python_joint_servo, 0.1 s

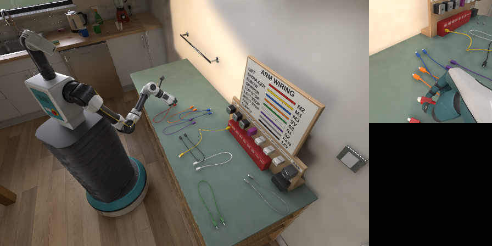R joints 16 17 99 -22 -88 111, 507 -437 84, 59 -5 -81, -21 -97 -10, 1, tips 15 35 124, 16 57 126, 7 44 63, -10 41 56, -22 42 51. Torso joints 350. Base. Camera -465 -1073 1039, 60 35 -72, 45 -89 -6
arm.servo_j([0.272, 0.294, 1.728, -0.389, -1.544, 1.945])
arm.gripper.move(0.001)
arm.move_thumb(0.015, 0.035, 0.124)
arm.move_index(0.016, 0.057, 0.126)
arm.move_middle(0.007, 0.044, 0.063)
arm.move_ring(-0.010, 0.041, 0.056)
arm.move_little(-0.022, 0.042, 0.051)
torso.move(0.350)
base.move(0.000, 0.000, 0.000)

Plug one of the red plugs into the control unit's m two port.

arm.servo_j([0.161, 0.448, 1.992, -0.098, -1.710, 2.034])
arm.gripper.move(0.000)
arm.move_thumb(0.018, 0.055, 0.116)
arm.move_index(0.020, 0.036, 0.116)
arm.move_middle(0.007, 0.045, 0.063)
arm.move_ring(-0.011, 0.042, 0.056)
arm.move_little(-0.021, 0.042, 0.051)
